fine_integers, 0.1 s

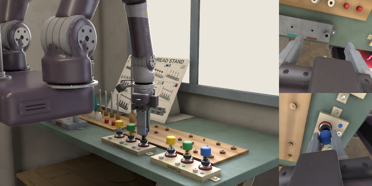R 373 -93 71, -1 0 -100, -86 -51 0, 27. L 396 311 190, 0 0 -100, 0 -100 0, 94. Base. Camera -360 -944 385, 63 75 -17, 76 -65 -1
37343,-9282,7087,27259,-15579,-87,2654,39566,31082,18989,31408,-1,-31,9400,0,0,0

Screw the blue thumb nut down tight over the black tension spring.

37362,-9290,7022,22588,-21811,-95,0,39569,31082,18981,31409,0,-50,9400,11,4,0
